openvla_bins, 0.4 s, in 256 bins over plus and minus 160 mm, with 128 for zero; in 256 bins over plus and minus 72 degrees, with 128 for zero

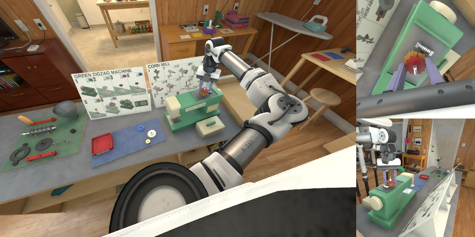R 153 -169 681, -1 60 80, 93 30 -21, 41. Base. Camera 672, 0 -60 -80

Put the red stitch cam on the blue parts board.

128 122 120 128 128 128 72 128 128 128
